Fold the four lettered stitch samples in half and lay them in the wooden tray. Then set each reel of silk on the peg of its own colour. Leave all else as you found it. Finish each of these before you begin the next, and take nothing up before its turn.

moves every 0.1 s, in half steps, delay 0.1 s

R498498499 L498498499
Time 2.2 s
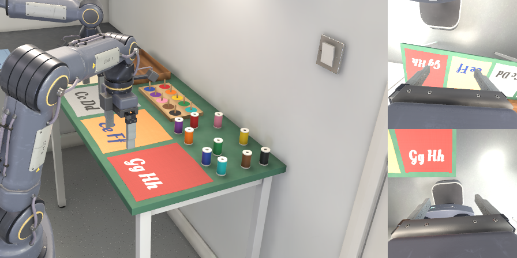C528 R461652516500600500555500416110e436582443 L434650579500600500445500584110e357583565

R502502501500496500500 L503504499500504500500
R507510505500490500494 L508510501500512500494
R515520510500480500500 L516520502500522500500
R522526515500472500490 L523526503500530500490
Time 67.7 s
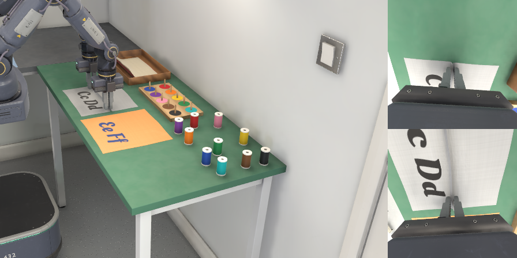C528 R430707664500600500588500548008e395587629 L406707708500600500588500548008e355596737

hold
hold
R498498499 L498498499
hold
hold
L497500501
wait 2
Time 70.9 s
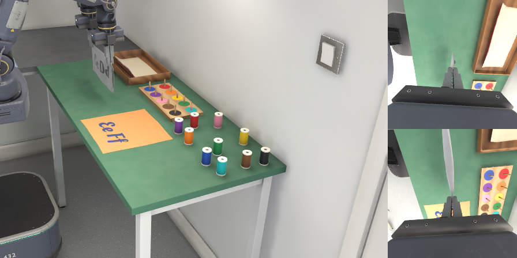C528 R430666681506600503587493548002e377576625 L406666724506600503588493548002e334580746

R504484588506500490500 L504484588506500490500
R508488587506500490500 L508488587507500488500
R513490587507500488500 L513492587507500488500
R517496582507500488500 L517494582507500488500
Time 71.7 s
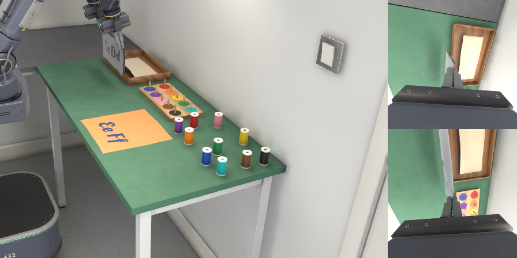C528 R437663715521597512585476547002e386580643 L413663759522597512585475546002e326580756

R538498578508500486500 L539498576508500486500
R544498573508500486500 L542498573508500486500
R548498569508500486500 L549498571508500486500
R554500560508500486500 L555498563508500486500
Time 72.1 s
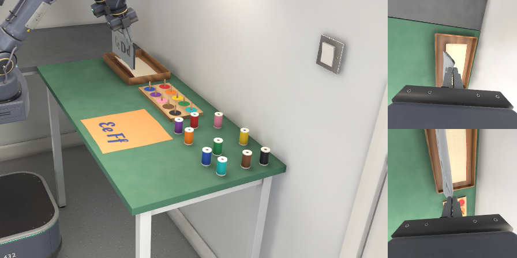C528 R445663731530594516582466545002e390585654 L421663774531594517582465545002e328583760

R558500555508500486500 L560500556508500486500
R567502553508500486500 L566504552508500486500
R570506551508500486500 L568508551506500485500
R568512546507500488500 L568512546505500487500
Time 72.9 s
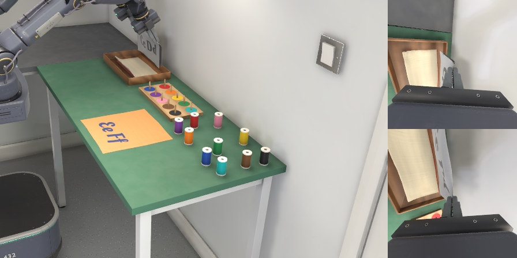C528 R470669751544587524576450542002e399602673 L446669795544587524576450541002e344598766

R513528505 L510528506
R504516501 L504516501
L500504500
hold
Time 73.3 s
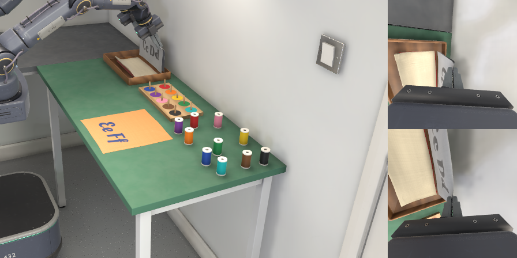C528 R473674752544587524576450542002e401607676 L448674796544587524576450541002e348603766

hold
hold
hold
R499498497 L499498497
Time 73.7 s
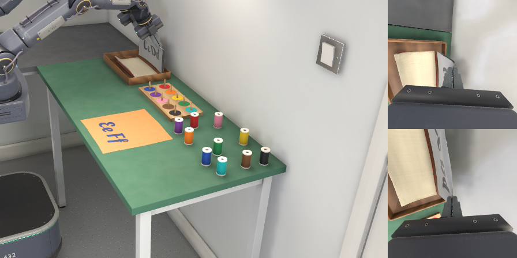C528 R472673752544587524576450542002e401607676 L448674796544587524576450541002e348603766

L498498495
hold
R497498497
L498498499
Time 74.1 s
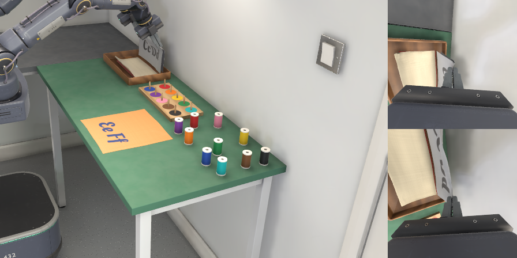C528 R472673752544587524576450542002e401607676 L448674796544587524576450541002e348602766

hold
hold
hold
hold
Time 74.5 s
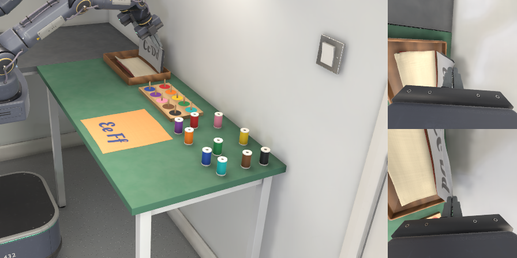C528 R472673752544587524576450542002e401607676 L448674796544587524576450541002e348603766

hold
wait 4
R491506494 L491504494
R484512492 L484512492
R475520486 L475520486
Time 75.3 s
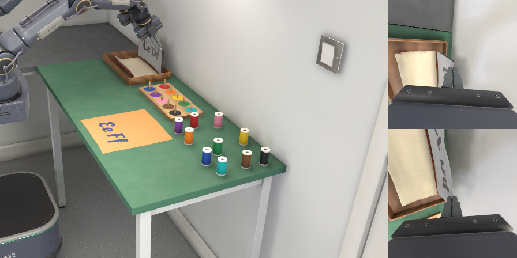C528 R472675752544587524576450542002e401606675 L448674795544587524576450541002e348602766

R470526484 L470526484
R467532480 L466530482
R467530480 L466532482
R466530482 L467532480
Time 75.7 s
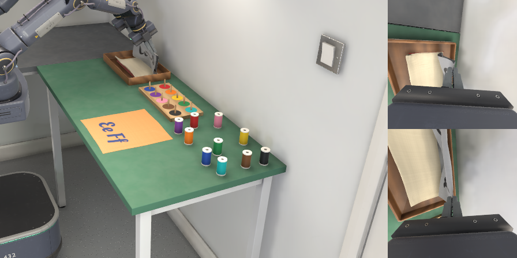C528 R466680748544587524576450542002e400602673 L442680792544586524576450541002e345599766

R466530482 L467530480
R466532482 L467530480498500499500
R467532480 L466530482
R466532482 L466532482
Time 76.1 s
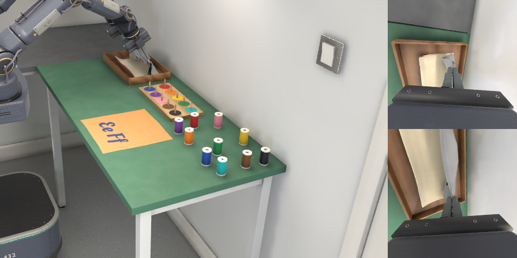C528 R459687745544587524576450542002e398599672 L435687789544586524576450541002e343596765

R467532480 L466534482
R467532480 L466532482
R466530482 L466530482
R470526484 L470526484
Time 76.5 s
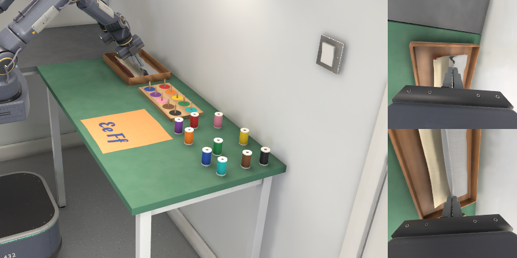C528 R453694741544587524576450542002e395597672 L429694785544587523576450541002e342594763

R472524484 L474524485
R479518487 L479518487
R484512492 L484512492
L491504494
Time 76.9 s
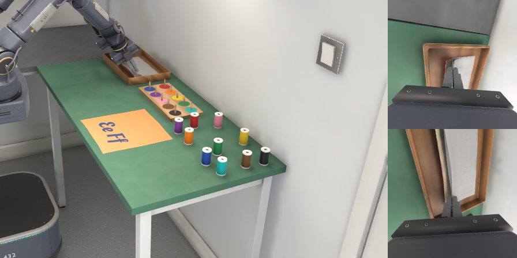C528 R448699739544587524576450542002e392595674 L424699782544587523576450541002e343592759

hold
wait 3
R499498497500500500511 L497498497500500500511
R497498497
hold
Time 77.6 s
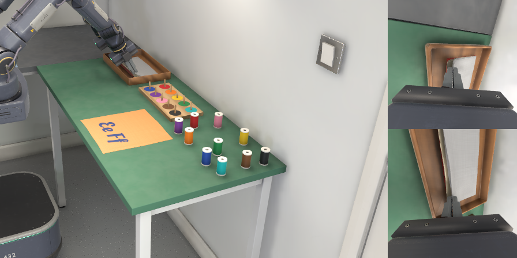C528 R447699738544587524576450542002e392595675 L423699782544587523576450541002e343592759

R496496499 L496496499
R496496499
R494496498 L494496498
R493498495 L493498495
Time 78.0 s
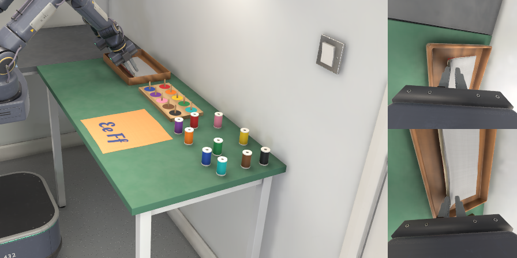C528 R447699738544587524576450542013e392595674 L423699782544587523576450541013e342592759

R490496494 L490496494
R488494493 L488494493
R488490493 L488492493
R488488493 L488486493
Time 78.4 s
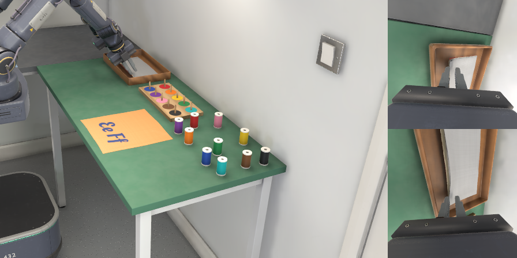C528 R445698737544587524576450542013e390593674 L421698781544587523576450541013e342591758

R488480493 L488480493
R484470492 L484470492
R480464490500500500507 L483464489500500500507
R478458489 L479456487
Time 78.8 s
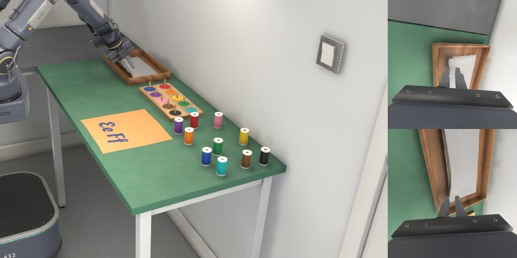C528 R443695736544587524576450542013e388590672 L419695780544587523576450541013e338588757

R477456489 L477456487
R482468491 L482470491
L491488494
hold
